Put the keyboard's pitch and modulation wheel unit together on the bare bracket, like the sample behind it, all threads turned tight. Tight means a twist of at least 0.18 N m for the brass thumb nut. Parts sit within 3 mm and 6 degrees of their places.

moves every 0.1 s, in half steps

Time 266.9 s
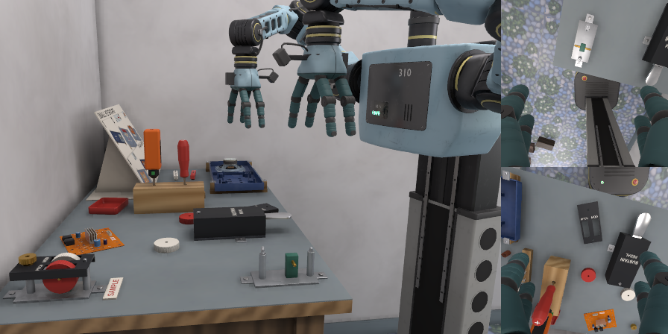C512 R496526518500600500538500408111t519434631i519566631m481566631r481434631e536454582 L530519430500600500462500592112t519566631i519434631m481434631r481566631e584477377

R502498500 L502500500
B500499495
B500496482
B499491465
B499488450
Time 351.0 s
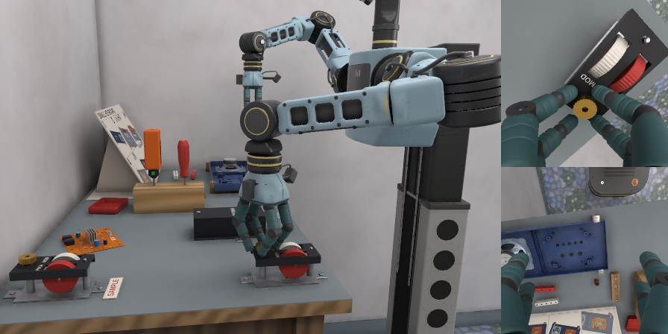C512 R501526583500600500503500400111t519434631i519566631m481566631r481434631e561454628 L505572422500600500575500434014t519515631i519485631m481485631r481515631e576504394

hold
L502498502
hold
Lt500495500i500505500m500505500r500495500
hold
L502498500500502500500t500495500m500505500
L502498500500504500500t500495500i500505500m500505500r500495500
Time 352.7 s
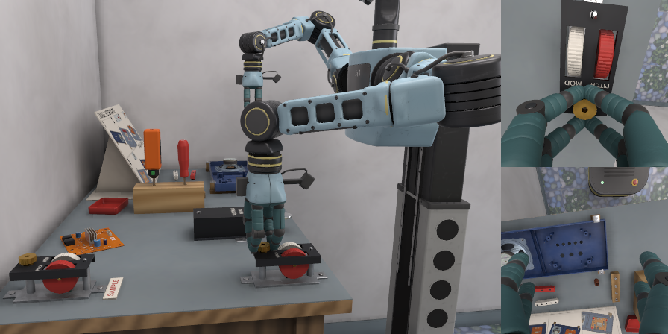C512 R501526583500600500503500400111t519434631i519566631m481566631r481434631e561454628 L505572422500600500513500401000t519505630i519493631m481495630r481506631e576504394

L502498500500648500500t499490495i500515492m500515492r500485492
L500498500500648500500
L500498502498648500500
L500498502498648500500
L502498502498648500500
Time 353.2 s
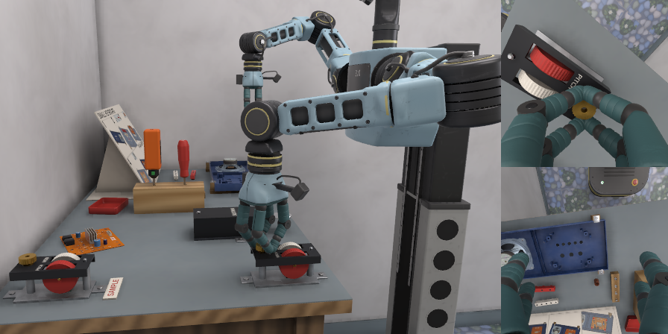C512 R501526583500600500503500400111t519434631i519566631m481566631r481434631e560454628 L505572422499600500422500437000t519503629i519495630m481497630r481504630e576504394

L502498502498648500500
L502498502498648500500i500514493
L502498500498648500500
L502498500500648500500
L502498500500648500500
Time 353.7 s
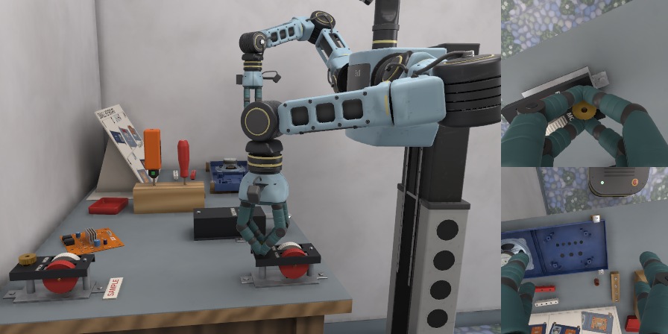C512 R501526583500600500503500400111t519434631i519566631m481566631r481434631e561454628 L505572422499600500406499534000t519503629i519495630m481497629r481504630e576503394

L500498500498648500500
L500498500498648500500
L500498500498648500500
L500498500500648500500
L500498500500648500500t500493497
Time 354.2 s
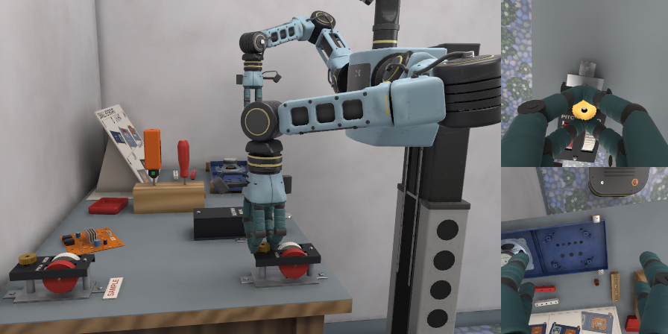C512 R501526583500600500503500400111t519434631i519566631m481566631r481434631e560454628 L505572422499600500481500598000t519503629i519495630m481497629r481505630e576504394

L500498500498648500500
L500498500498648500500
L500498502498648500500
L500498502500648500500
L502498502500648500500r500486493
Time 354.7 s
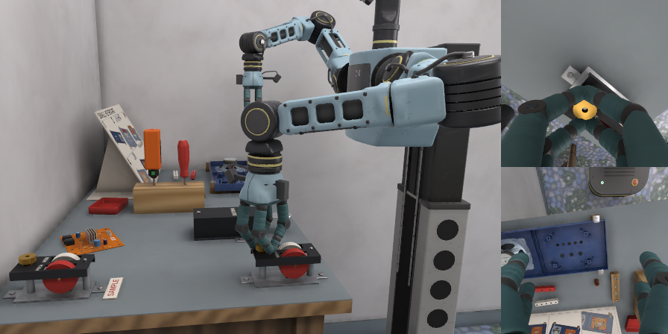C512 R501526583500600500503500400111t519434631i519566631m481566631r481434631e560454628 L505572422499600500574501567000t519503630i519495630m481497629r481505630e576504394

L502498502500648500500
L502498502498648500500
L502498502498624500500
L502498502498580500500
hold
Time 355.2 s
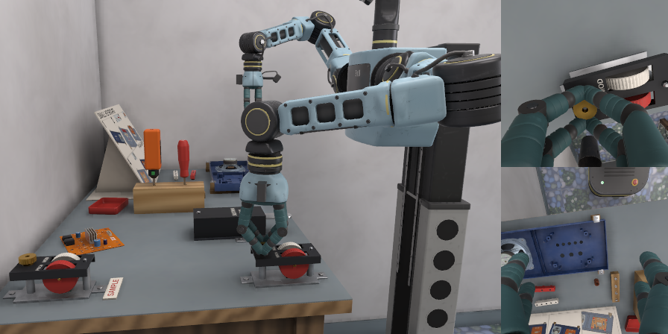C512 R501526583500600500503500400111t519434631i519566631m481566631r481434631e561454628 L505572422499600500598501482000t519503630i519496630m481497629r481505630e576503394

Lt500494497i500511495m500510495r500488494
Lt500495498i500509496m500507497r500490496
hold
hold
L502498500500496500500t499499499i500505497m500503498r500495497
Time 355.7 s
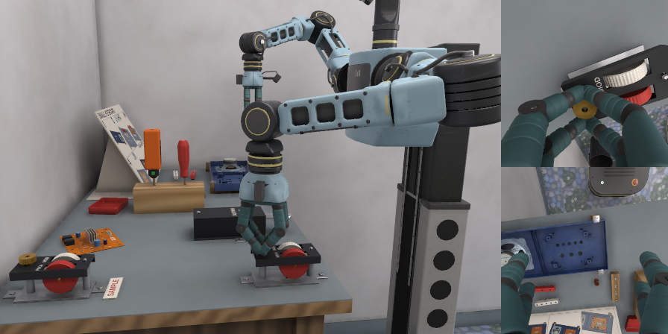C512 R501526583500600500503500400111t519434631i519566631m481566631r481434631e561454628 L505572422499600500597501477000t519503630i519495630m481497630r481505631e576503394

L500498500500484500500t499506500i500497499m500495500r500503499
L500498500500446500500t500511501i500491501m500489501r500509500
L502498500500406500500t500511502i500489502m500488502r500510501
L502498502500374500500t500509502i500490502m500489502r500509502
L504498501502360500500t500504501i500495501m500496501r500505501
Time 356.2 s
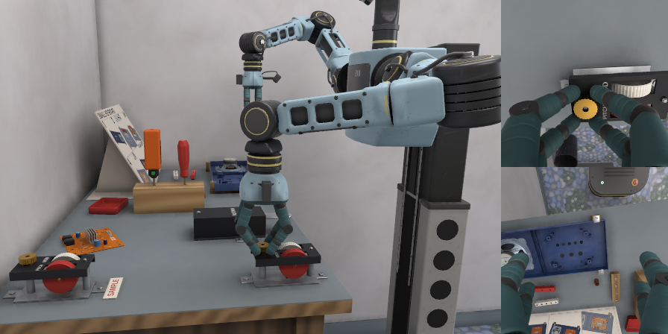C512 R501526583500600500503500400111t519434631i519566631m481566631r481434631e561454628 L505572422500600500598501518012t519514631i519487631m481486631r481514631e576504394

L502498502502354502500t500501500i500499500m500499500r500501500
L502498500500352502500t500499500
L502498502500352500500
L502500502500352500500
L502500502500352500500
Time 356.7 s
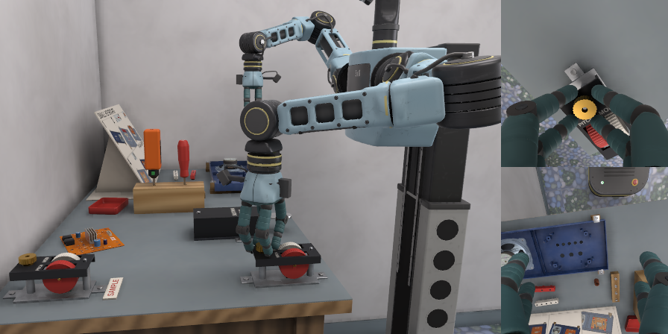C512 R501526583500600500503500400111t519434631i519566631m481566631r481434631e561454628 L505572422500600500536500593014t519515632i519485631m481485631r481515631e576504394

L502500500500352502500
L502498500500352502500
L502498500500352502500
L502498502502352502500
L502498502502352500500
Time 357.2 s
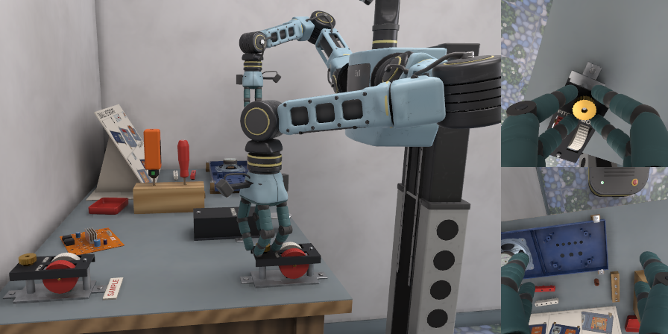C512 R501526583500600500503500400111t519434631i519566631m481566631r481434631e561454628 L505572421499600500438500579013t519515632i519485631m481485631r481515631e576504394

L502498502502352500500
L502498502500352500500
L502500502500354500500
L502500502500354500500
L502498500500352500500
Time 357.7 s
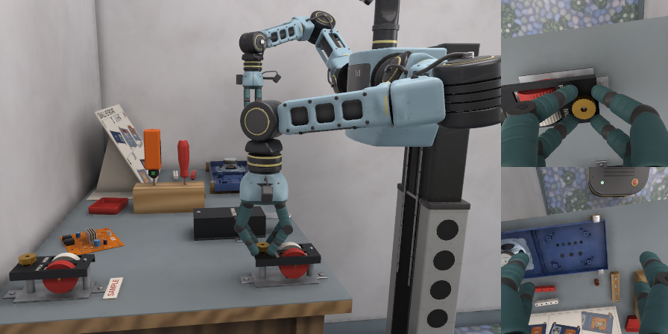C512 R501526583500600500503500400111t519434631i519566631m481566631r481434631e561454628 L505572422500600500401500488013t519515632i519485631m481485631r481515631e576504394

L502498500500352500500
L502498500500352500500
L502500502500352502500
L502500502500352502500
L502498502500352502500
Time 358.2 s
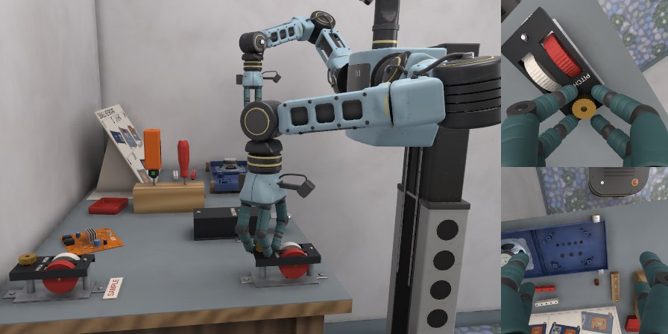C512 R501526583500600500503500400111t519434631i519566631m481566631r481434631e561454628 L505572422499600499459499409013t519515632i519485631m481485631r481515631e576504394

L502498502502352500500
L502498500502352500500
L502500500502352500500
L502498500500360502500
L502498502500398502500
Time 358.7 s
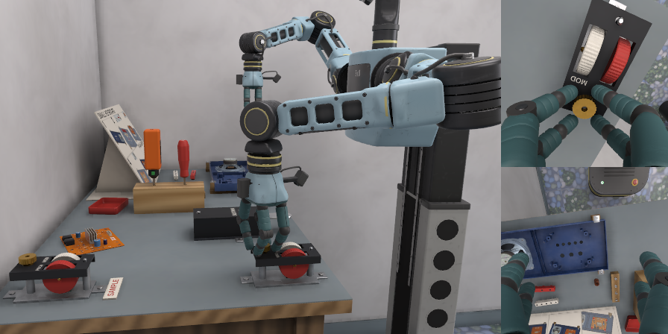C512 R501526583500600500503500400111t519434631i519566631m481566631r481434631e561454628 L505572421500600500557500418013t519515632i519485631m481485631r481515631e576504394

hold
hold
hold
L502500500500498500500
hold
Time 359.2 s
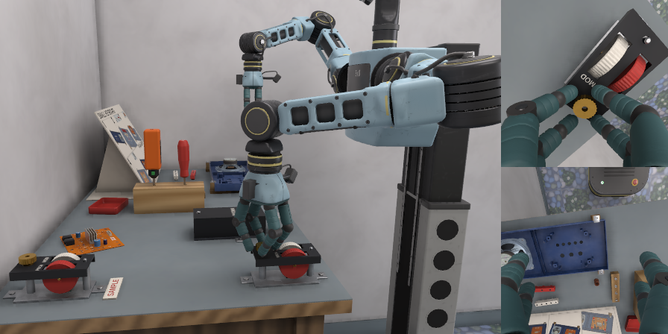C512 R501526583500600500503500400111t519434631i519566631m481566631r481434631e561454628 L505572421499600500575500434013t519515632i519485631m481485631r481515631e576504394

hold
L502498502500502500500t500494499i500505500m500505500r500495500
hold
L502498502500504500500t500494500i500505500m500505500
Lt500495500i500505500m500505500r500495500
L502498502500504500500t500495500i500505500m500505500r500495500
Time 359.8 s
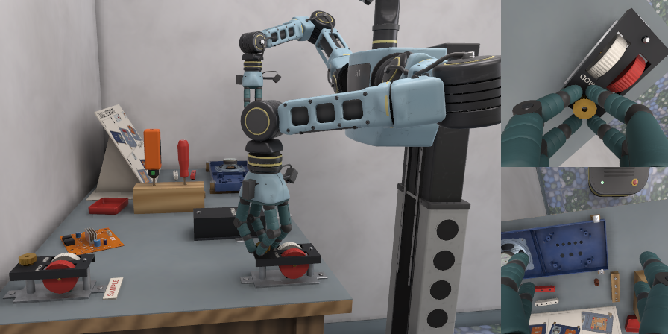C512 R501526583500600500503500400111t519434631i519566631m481566631r481434631e561454628 L505572422499600500574500433002t519508631i519490631m481490631r481510631e576504394

Li500505500m500505500r500495500
L500498500500504500500t500498499i500502499m500502499r500499499
L500500500500510500500t500494497i500509496m500508496r500492496
L502500500500548500500t500490495i500515493m500514493r500486493
L502500500500592500500t500491496i500513494m500512495r500488495
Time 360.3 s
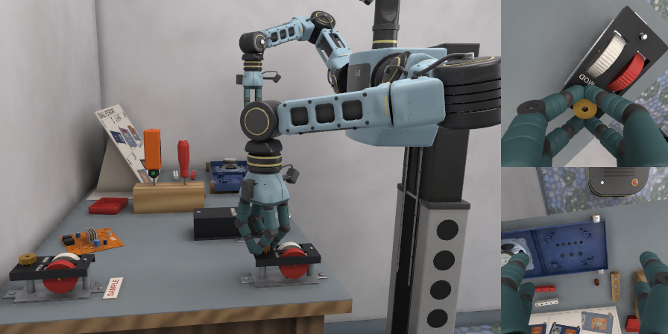C512 R501526583500600500503500400111t519434631i519566631m481566631r481434631e560454628 L505572422500600500569500427000t519505631i519493631m481494630r481506630e576504394

L502498500498626500500
L502498500498640500500i500513494m500511495
L502498502498646500500t499491496i500514493m500513494r500487494
L502498500500646500500t499490496i500516492m500515493r500485493
L502498500500648500500t499489495i500517491m500515492r500485492
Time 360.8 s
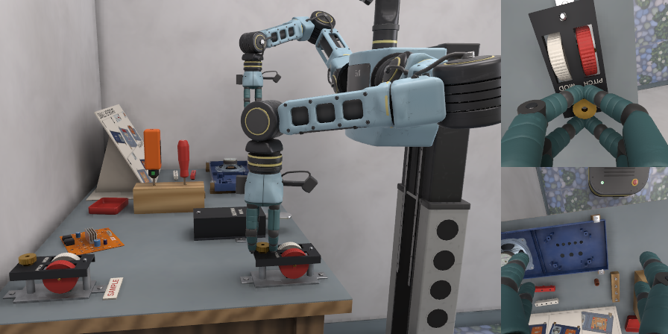C512 R501526583500600500503500400111t519434631i519566631m481566631r481434631e560454628 L505572422499600500483500402000t519505631i519493631m481495631r481506631e576504394

L500498500498648500500
L500498502498648500500
L500498502498648500500
L502498502498648500500
L502498500498648500500
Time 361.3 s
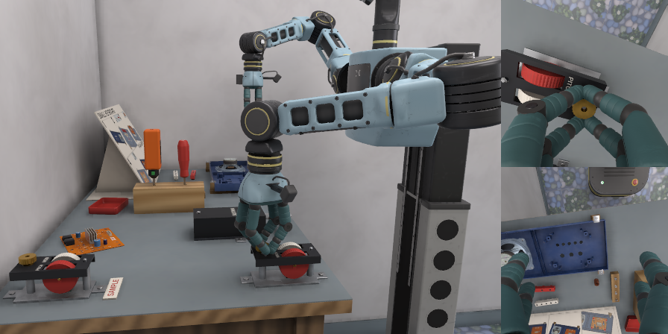C512 R501526583500600500503500400111t519434631i519566631m481566631r481434631e560454628 L505572422499600500407499464000t519504631i519493631m481495631r481506630e576504394

L502498500498648500500
L502498500498648500500
L502498500498648500500
L502498500498648500500
L500498500500648498500
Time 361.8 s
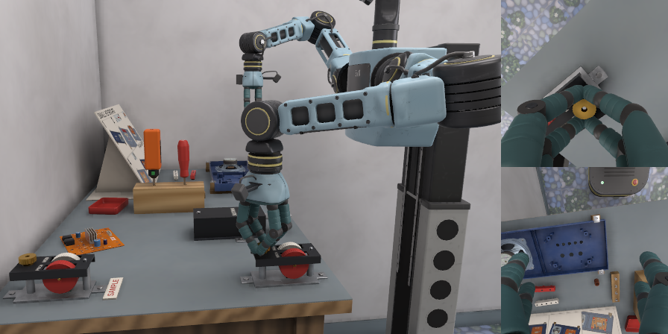C512 R501526583500600500503500400111t519434631i519566631m481566631r481434631e560454628 L505572422499600500421500561000t519504631i519493631m481495631r481506631e576504394

L500498500500648498500
L500498500500648500500
L500498502500648500500
L500498502498648500500
L500498502498648500500
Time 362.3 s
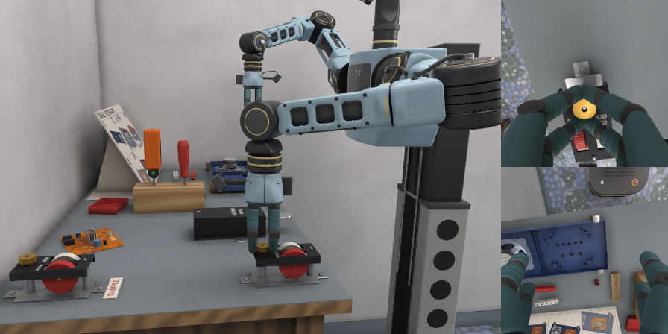C512 R501526583500600500503500400111t519434631i519566631m481566631r481434631e560454628 L505572422500600500512500599000t519504631i519493631m481495631r481506631e576504394

L502498500500648500500
L500498500500648500500i500515492
L500498500500648500500
L500498502500648500500
L502498502500648500500
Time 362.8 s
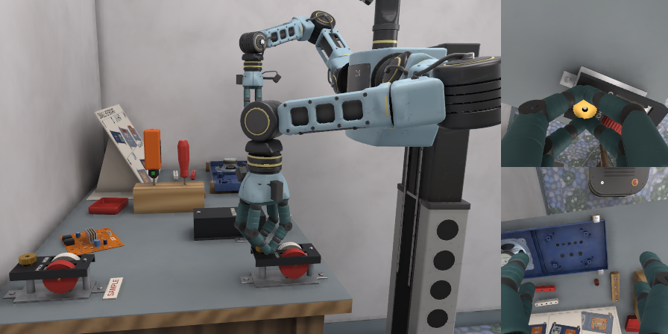C512 R501526583500600500503500400111t519434631i519566631m481566631r481434631e560454628 L505572422500600500591501541000t519503630i519495631m481497629r481506630e576504394

L502498502498642500500
L502498502498604500500
Lr500484492
L502498502500524500500
hold
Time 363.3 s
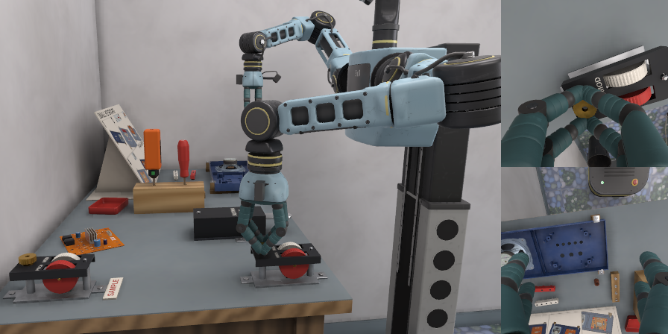C512 R501526583500600500503500400111t519434631i519566631m481566631r481434631e561454628 L505572422499600500597501477000t519502630i519495631m481498629r481506631e576504394

hold
hold
hold
L502494500500496500500t500495497i500512493m500508495r500487493
L502490500500484500500t500506500i500500498m500496500r500499498
L502490500500446500500t500519501i500486500m500482502r500513500
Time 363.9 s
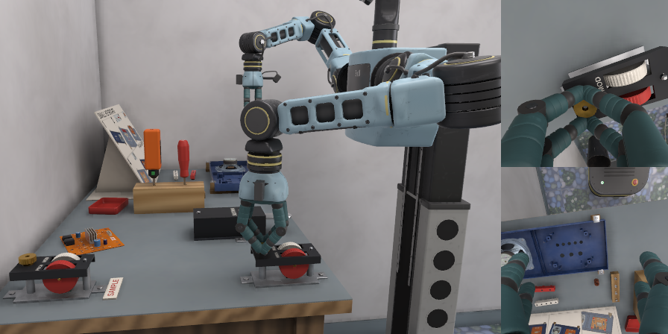C512 R501526583500600500503500400111t519434631i519566631m481566631r481434631e560454628 L505571422499600500598501481000t519504629i519495629m481496629r481507630e576504394

L502492502500406500500t499521501i500480501m500477502r500518500
L502496502500374500500t499521501i500480501m500481502
L502498502500360500500t500510501i500489501
L502500500500354502500t500503500
L502500500500354502500t500499500
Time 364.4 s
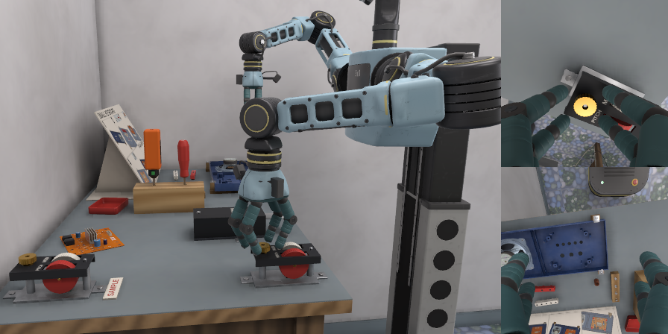C512 R501526583500600500503500400111t519434631i519566631m481566631r481434631e561454628 L505571422500600499578501563035t518526631i519475631m481476631r481524631e576504394

L502498502502354502500
L502498502502354502500
L502498502502354502500
L502500502500352500500
L502500502500352500500
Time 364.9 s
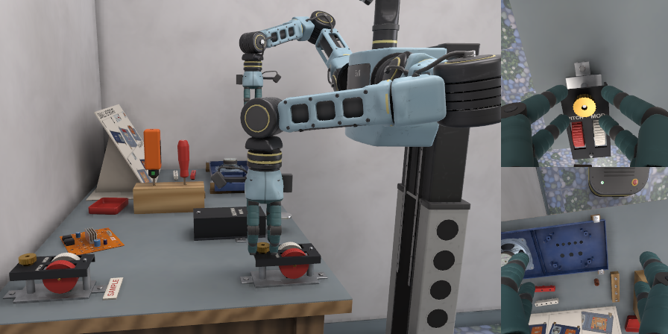C512 R501526583500600500503500400111t519434631i519566631m481566631r481434631e561454628 L505571422499600500487500599034t518525631i519475631m481475631r481524631e576504394

L502500502500352500500
L502498500500354500500
L502498500500354500500
L502498500500354502500
L502498502500354502500
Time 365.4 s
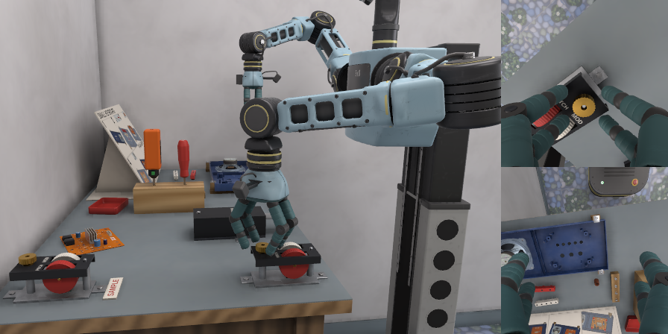C512 R501526583500600500503500400111t519434631i519566631m481566631r481434631e561454628 L505571421500600500408500540034t518525631i519475631m481475631r481524631e576504394

L502498502500354502500
L502498502502352500500
L502498502502352500500
L502500502502352500500
L502500502500354500500
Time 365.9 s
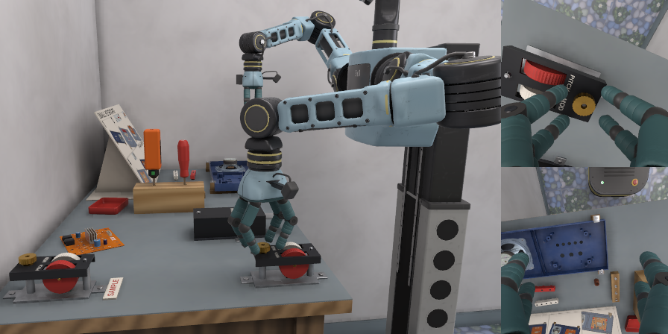C512 R501526583500600500503500400111t519434631i519566631m481566631r481434631e561454628 L505571422500600500418500443034t518525631i519475631m481475631r481524631e576504394

L502500500500354500500
L502498500500354500500
L500498500500360502500
L494502501500398500500
L484504501500442500500
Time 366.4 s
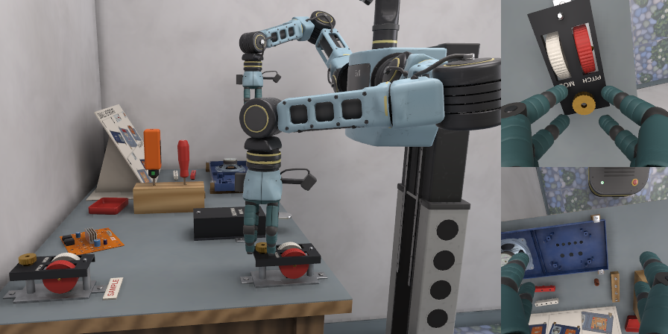C512 R501526583500600500503500400111t519434631i519566631m481566631r481434631e561454628 L505571422500600500494500400034t518525631i519475631m481475631r481524631e576505394

L478506502
L476508502
L482506501
hold
hold
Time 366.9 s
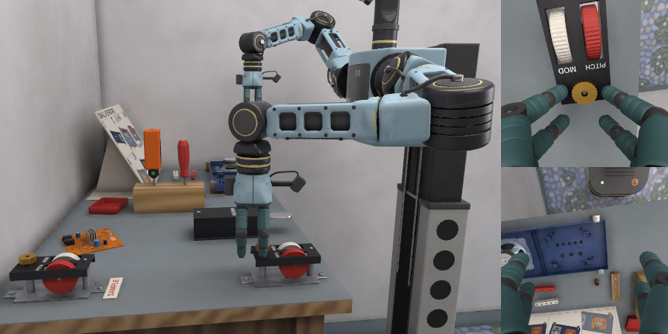C512 R501526583500600500503500400111t519434631i519566631m481566631r481434631e561454628 L501572422500600500500500400034t518525631i519475631m481475631r481524631e573511396

L502498502500500500500
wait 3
L504498501
hold
hold
L502498502
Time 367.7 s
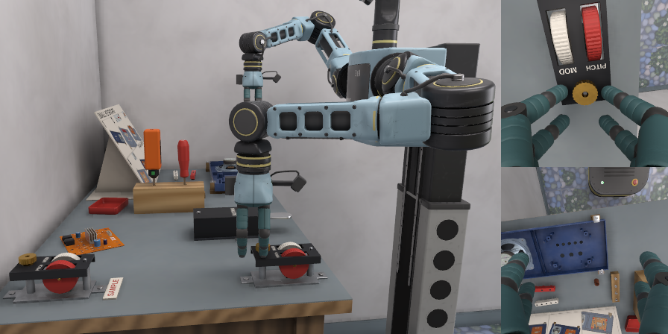C512 R501526583500600500503500400111t519434631i519566631m481566631r481434631e561454628 L501572422500600500500500400034t518525631i519475631m481475631r481524631e573511396

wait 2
Lt500496500i500506500m500505500r500496500
hold
Lt500496500m500505500
Lt500496500i500506499m500505500r500496500
Lt500496500i500506499m500505500r500496500
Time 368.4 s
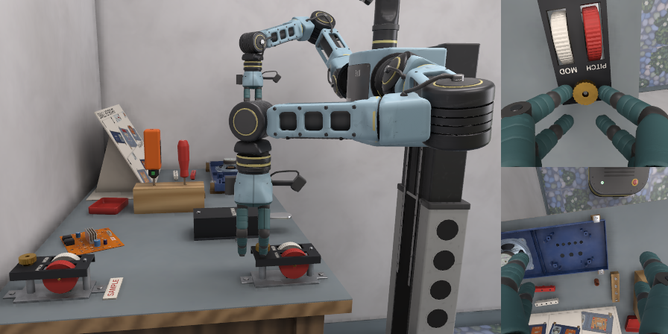C512 R501526583500600500503500400111t519434631i519566631m481566631r481434631e561454628 L501572422500600500500500400024t518521631i519481631m481481631r481520631e573511396

Lt500501500i500501500m500505500
Lt500501500m500505500r500496500
Lm500505500r500496501
Lm500505500
Lm500505500r500496500
